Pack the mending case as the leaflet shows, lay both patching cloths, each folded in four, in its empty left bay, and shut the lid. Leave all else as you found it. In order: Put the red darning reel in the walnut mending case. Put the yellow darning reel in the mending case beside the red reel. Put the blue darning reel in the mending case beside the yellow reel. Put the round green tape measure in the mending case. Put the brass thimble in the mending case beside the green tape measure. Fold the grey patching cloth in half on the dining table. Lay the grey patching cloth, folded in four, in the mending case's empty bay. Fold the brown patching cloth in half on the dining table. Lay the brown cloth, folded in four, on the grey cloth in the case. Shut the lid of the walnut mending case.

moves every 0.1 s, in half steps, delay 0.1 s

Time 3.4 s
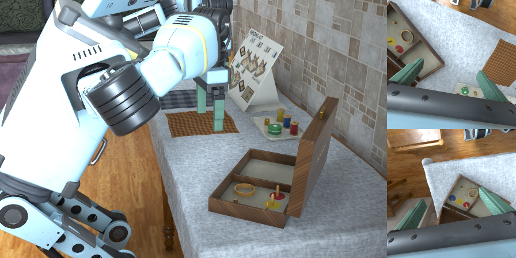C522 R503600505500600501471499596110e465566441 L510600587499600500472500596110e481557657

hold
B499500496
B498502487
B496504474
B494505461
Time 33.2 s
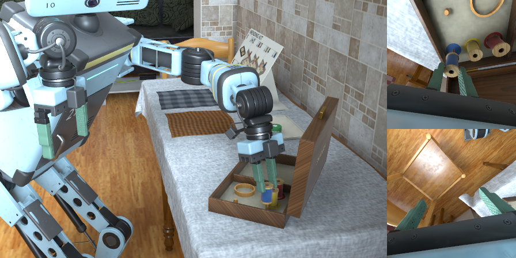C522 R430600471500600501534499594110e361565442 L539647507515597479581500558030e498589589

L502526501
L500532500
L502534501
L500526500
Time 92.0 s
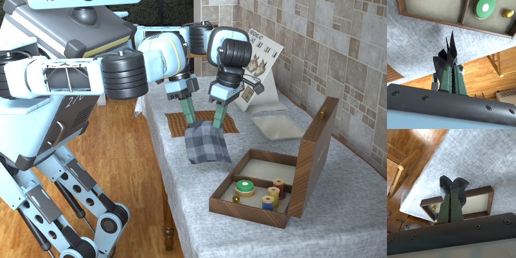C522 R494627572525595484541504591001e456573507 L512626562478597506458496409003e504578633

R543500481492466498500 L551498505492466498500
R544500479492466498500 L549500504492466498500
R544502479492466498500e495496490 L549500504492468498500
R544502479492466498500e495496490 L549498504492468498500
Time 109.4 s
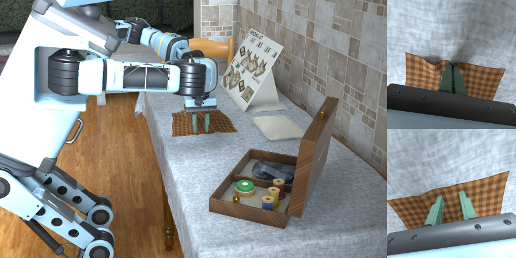C522 R500666651500600499401500485032e491595576 L494666700500600500599500515003e434590743

R499508502502502501490
R501508502502500501490
R501508502500500500490
R500508500500500500493
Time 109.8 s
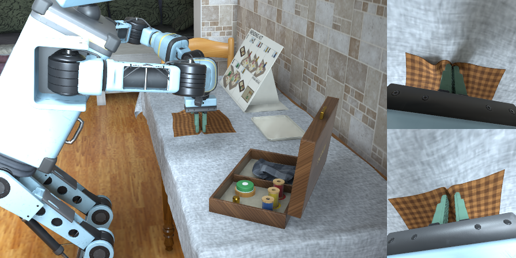C522 R500666651500600500401500485013e491595576 L494666700500600500599500515003e434590743

R500508500500500500493
hold
R502508501500500500495
hold
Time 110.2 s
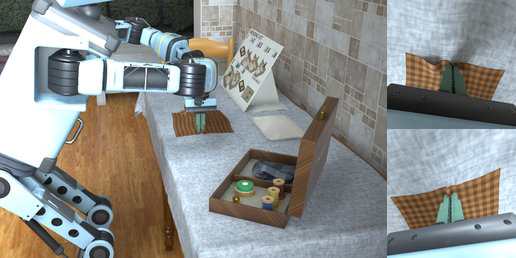C522 R499666651500600500401500485002e491595576 L494666700500600500599500515003e434590743

hold
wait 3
R495488496 L494486498501500498500
R489470495501500498500 L489470495
R488462497501500496500 L489462495
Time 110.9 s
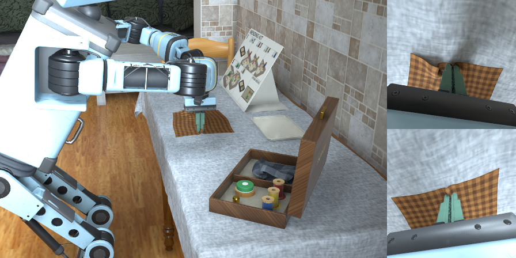C522 R499664651500600500401500485002e492595575 L493664699501600500599499515003e433590744

R490468497 L491468495499500498500
R494482498 L497482497
hold
hold
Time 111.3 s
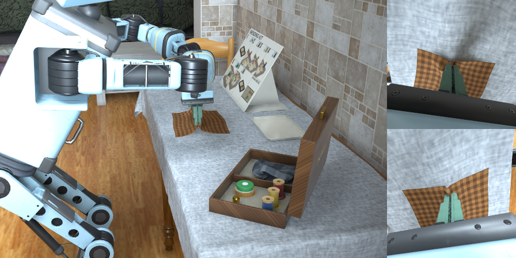C522 R497659650502600501401502485002e493591574 L492658699502600500599498515003e431588745

hold
hold
R492476498499500498500 L491476495
R483452493499500496500e505466489 L484452489501500498500
R477438485502500494500e508456479 L479438479502500494500
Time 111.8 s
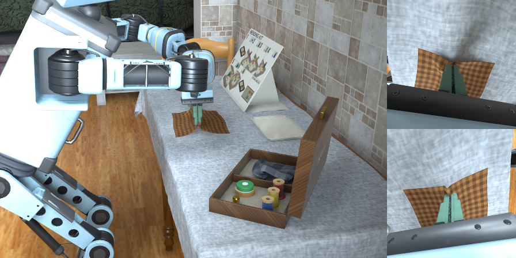C522 R497657650502600500401502485002e493590573 L491657698502600500599498515003e431587745

R476434476502500494500e509458476 L476434470502500494500
R477434466499500496500e509460469 L478434462501500496500
R477438458499500496500e507460460 L478438456501500496500e510470495
R477442451501500496500e507462454 L480442448501500496500
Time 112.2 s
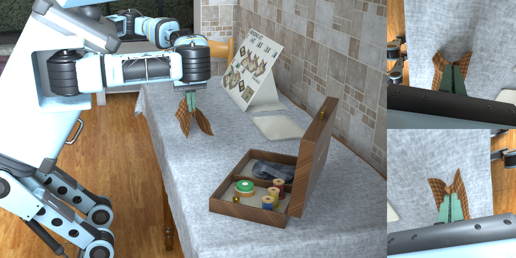C522 R491643645507600501401507485002e495581568 L486643692506600501599494515003e429582746

R478448448501500496500e505468454 L479450444501500496500
R484460456499500496500e503476461 L483460453
R488470469e501476469 L489470467499500498500
R492488483 L495486482
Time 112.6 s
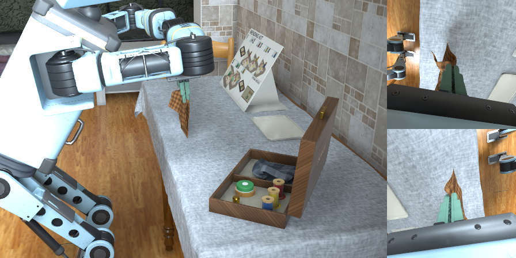C522 R487631634510599502402511485002e496573558 L482631682509600502598491515003e433576744

R499498496 L497498495500500500500
L500502500
hold
hold
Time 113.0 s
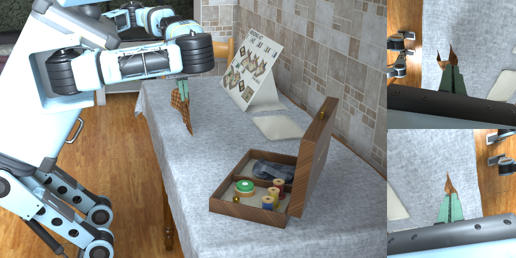C522 R486630632510599501402510485002e496572556 L481629679510599502598490515003e434575743

hold
R500500500
hold
hold
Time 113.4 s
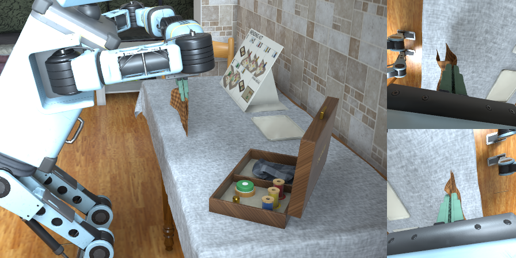C522 R486630632510599501402510485002e496572556 L481629679510599502598490515003e434575743

hold
hold
hold
R506522500 L508522502
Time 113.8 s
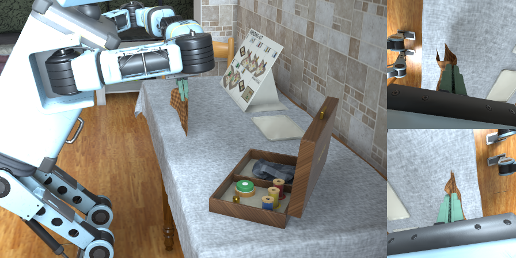C522 R486630632510599501402510485002e496572556 L481630679510599502598490515003e434575743

R516544503 L516544503
R528554504501498502500 L528554504
R536552504501498502500 L538550507499500502500
R544550505500500506500 L545548509498500506500
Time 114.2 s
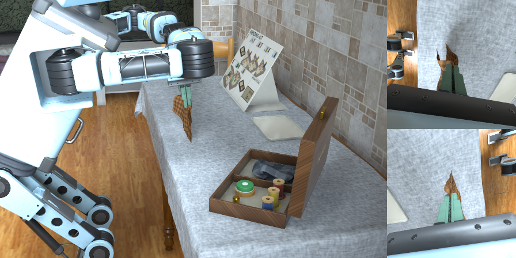C522 R489637633510600501402510485002e496577556 L484637680510600502598490515003e435579742

R550546506500500508500 L550546508498500508500
R554546508500500508500 L552546509498500508500
R554546508498500508500 L553544509500500508500
R552544507498500508500 L553544509500500508500
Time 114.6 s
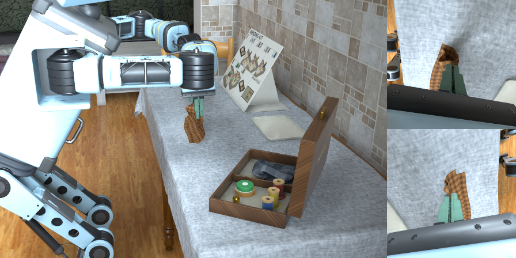C522 R500648634504600501401504485002e497584557 L495648682504600500599496515003e441584738

R552544507500500506500e498522522 L553544509498500506500
R552544509500500506500 L552544509498500506500e537518465
R552542507498500508500 L550542508500500508500
R546536507498500506500 L546536507500500506500
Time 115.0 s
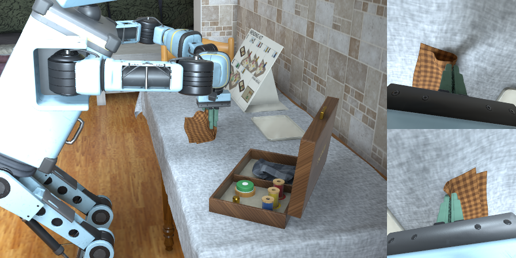C522 R512658636498600500401498485002e496590562 L507658683497600499599503515003e449589731

R536530504501500504500 L536530506499500504500
R518516503 L520516504499500502500
R504504501500500500500
R500500500 L500500500
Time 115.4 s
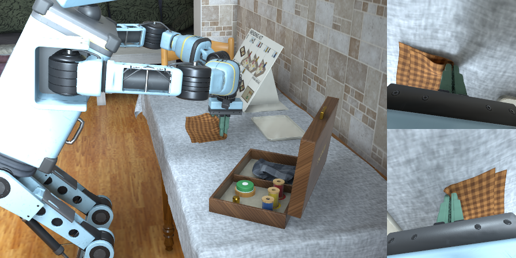C522 R519664637494600500401494485002e494595567 L514664684493600499599507515003e454592725

hold
hold
hold
R502500501500500500516 L502500501500500500515
L504500501
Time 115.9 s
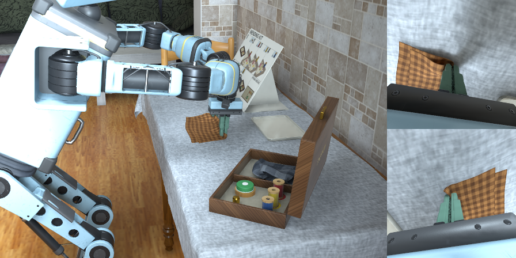C522 R519664637494600499401494485004e494595567 L514664684493600499599507515003e454592725

R502500501
R504498501 L504496499
R520484502499502502500 L520482502
R532468503499504502500 L534468504501502498500
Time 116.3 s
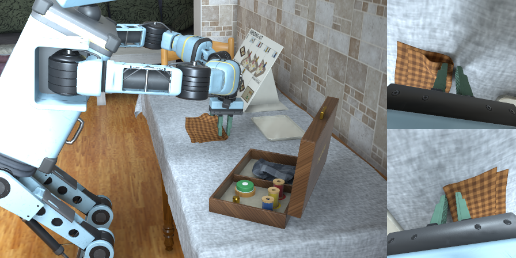C522 R521663638494600499401494485018e494595568 L516663685493600499599507515018e455592725

R509460505500512500500 L525460499498512499500
R475460507503524497500 L507460492498524501500
R454472507504532495500 L496470486495532503500
R446484507504534495500e508484473 L492486483495534503500
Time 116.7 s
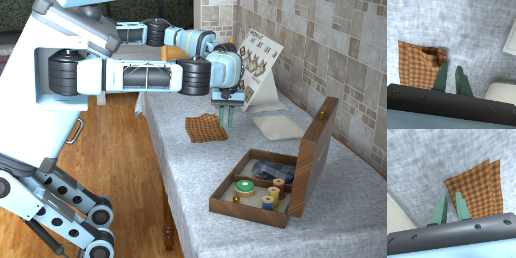C522 R520655639494600501400495498018e494591568 L520655684493600498600507503018e457589722

R443492508504536495500e505484474 L494492484495536503500
R446494507504536495500 L494492486493536502500
R446492507506538495500 L492492485493536504500
R446492505506538495500 L492494485494534505500
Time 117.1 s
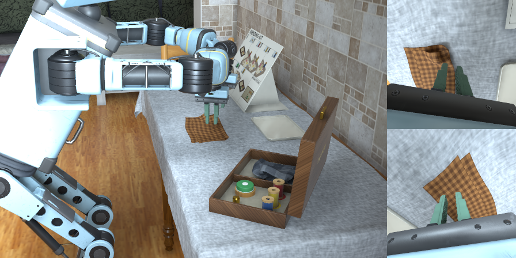C522 R508653640500600505403499524018e496588562 L518653681490599495596509475018e457588721

R446492507504536495500 L494494484495536503500
R448492508504536495503 L494494484493536502503
R453494511504536495500 L495494482493536502500
R463498512506536495503e499492512 L495496482493536502504
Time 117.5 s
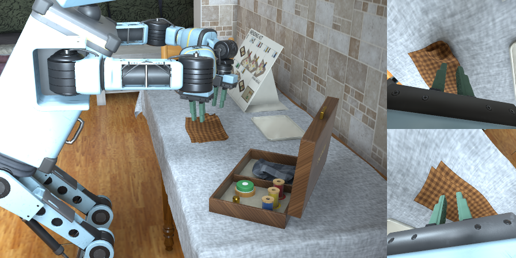C522 R496651642506600507413501550021e496587561 L517651677486599494586509449021e458588720

R475500515506536495500 L495500480495536503500
R484500520504538495506 L498502479495536503505
R491504522504538495500 L499504477493534502500
R499504525504536493505 L499504477493534502506
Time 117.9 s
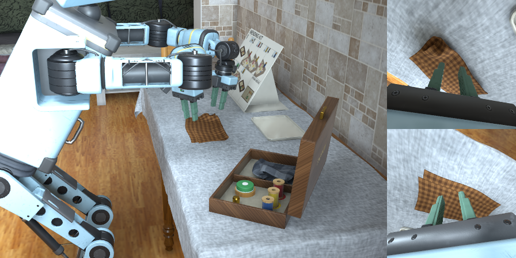C522 R491651645512599508431502572030e495586564 L516651672483598494569508428030e460589717

R501504523504536493500 L500504477495536503500
R500506523506536495506 L501504475495536503506
R500506523506536495500 L501506475495536503500
R499504525504536495506e490500533 L501506475493536502505
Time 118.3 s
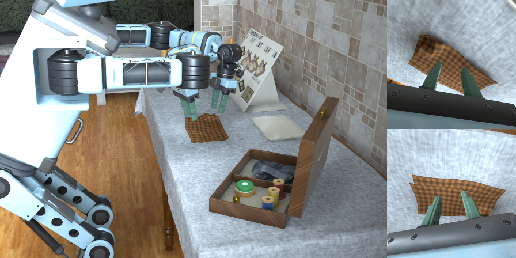C522 R491653651518598507453502588041e494588570 L516652667479598494546505412042e463590713

R501504525504536493500e490498535 L500504477493536502500
R501504523504534493503e490502528 L499504477495534503503e511498476
R501504517504528495500e490504526 L499504481495528503500
R499502512503520497500 L502502486496520501500
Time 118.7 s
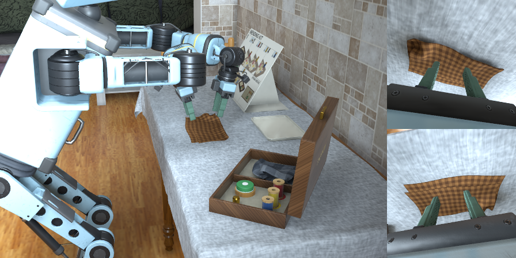C522 R491653656524597504478501598050e492588577 L516653662476597496521501402050e465591708

R500502506502512499500 L500502494498510501500
hold
R500500500 L500500500
hold
R500504500 L500506500
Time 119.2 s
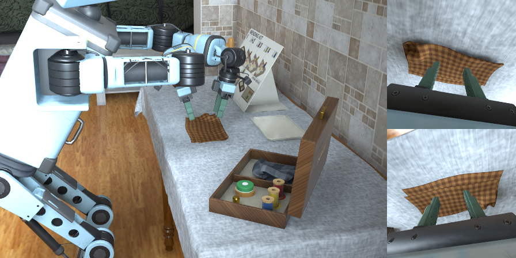C522 R491654657525597504486500599050e491589580 L516653661475597496515500401050e466591706

R506526500 L501528496
R513550498500498500500 L502550494502500501500
R511554497 L499554496
R504544499 L501544498
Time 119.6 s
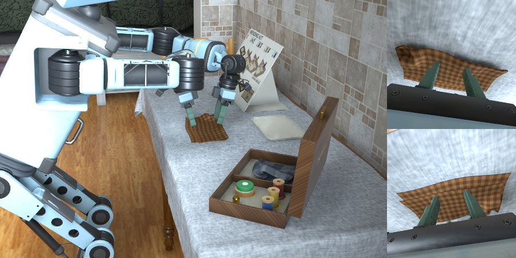C522 R493661657525597504485500599050e491592580 L516661660474597497515501401050e467594704

R500524500 L501524498
R500508500 L500508500
hold
hold
hold
